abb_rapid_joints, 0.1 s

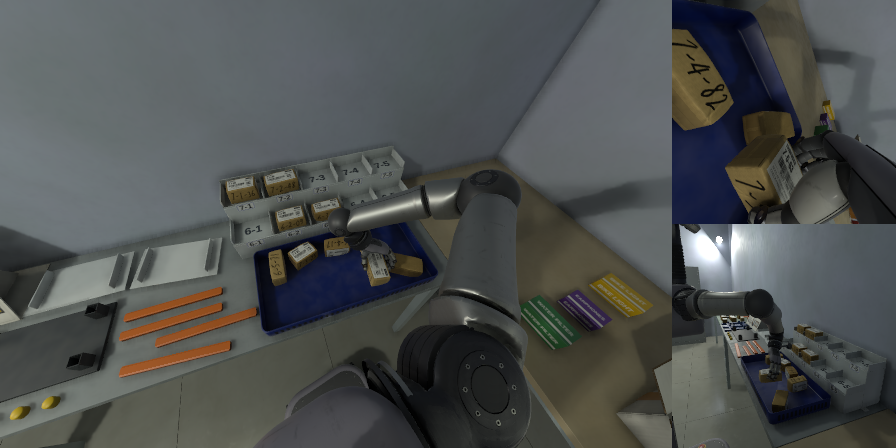R joints 106 60 46 113 -93 -100 152, 329 -292 92, -33 11 -94, -29 -96 -1, 49, tips 13 8 104, 18 69 105, 4 69 105, -10 69 102. Torso joints 821. Base. Head -29 52. Camera 116 -39 686, 54 -30 -79, -49 -87 0
MoveAbsJ [105.6,59.9,45.7,113.3,-92.9,-99.8,151.5], vmax, fine, tool0;
g_MoveTo 48.6;
Set_thumb [13.0,7.7,104.4];
Set_index [17.7,69.0,105.2];
Set_middle [3.6,68.8,105.0];
Set_ring [-10.3,68.8,101.9];
Set_torso [820.6];
Set_base [0.0,0.0,0.0];
Set_head [-29.0,52.0];

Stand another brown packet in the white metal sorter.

MoveAbsJ [109.9,63.1,47.4,108.4,-97.6,-100.2,133.1], vmax, fine, tool0;
g_MoveTo 34.0;
Set_thumb [12.4,22.2,102.8];
Set_index [17.3,60.8,104.4];
Set_middle [3.9,63.8,104.2];
Set_ring [-10.8,66.2,102.4];
Set_torso [821.8];
